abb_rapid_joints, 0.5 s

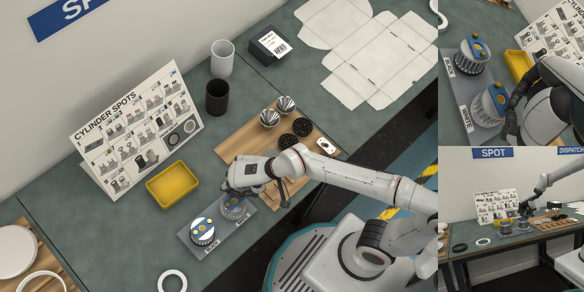R joints -12 -17 128 11 41 -44, 486 162 86, 0 1 -100, 85 53 1, 0, tips 23 52 154, 26 79 157, 9 64 89, -15 61 79, -31 59 72. Torso joints 325. Base. Camera 214 678 1566, 26 -36 -89, -76 -65 4
MoveAbsJ [-12.2,-17.0,128.0,10.8,40.9,-44.3], vmax, fine, tool0;
g_MoveTo 0.0;
Set_thumb [22.8,51.9,154.1];
Set_index [26.4,79.0,156.5];
Set_middle [9.0,64.3,89.2];
Set_ring [-14.7,61.2,79.3];
Set_little [-31.2,59.4,71.9];
Set_torso [325.1];
Set_base [0.0,0.0,0.0];

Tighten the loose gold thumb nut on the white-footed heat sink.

MoveAbsJ [-17.5,-19.0,129.7,-7.3,37.2,-12.8], vmax, fine, tool0;
Set_thumb [27.7,65.8,147.1];
Set_index [28.6,66.3,149.5];
Set_middle [9.0,64.4,89.2];
Set_ring [-15.1,61.7,78.9];
Set_little [-30.1,58.6,72.8];
